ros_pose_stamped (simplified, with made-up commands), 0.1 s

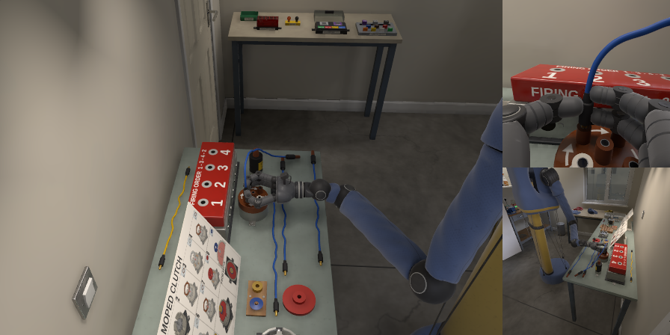R 252 -929 130, 55 -84 -5, -84 -55 2, 6, tips 0 -14 157, 15 13 161, -15 15 162. Base. Camera 1105 -270 1193, -60 -44 -66, -59 81 -1
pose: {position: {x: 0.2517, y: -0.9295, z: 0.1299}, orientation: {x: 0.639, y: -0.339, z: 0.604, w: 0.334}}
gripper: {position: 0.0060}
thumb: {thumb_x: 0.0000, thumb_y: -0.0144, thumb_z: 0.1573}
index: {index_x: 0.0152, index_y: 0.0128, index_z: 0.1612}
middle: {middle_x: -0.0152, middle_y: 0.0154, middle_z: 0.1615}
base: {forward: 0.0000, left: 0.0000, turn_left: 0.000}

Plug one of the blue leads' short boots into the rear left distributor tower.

pose: {position: {x: 0.2519, y: -0.9296, z: 0.1214}, orientation: {x: 0.639, y: -0.339, z: 0.604, w: 0.334}}
gripper: {position: 0.0000}
thumb: {thumb_x: 0.0000, thumb_y: 0.0062, thumb_z: 0.1437}
index: {index_x: 0.0152, index_y: -0.0080, index_z: 0.1479}
middle: {middle_x: -0.0152, middle_y: -0.0069, middle_z: 0.1476}
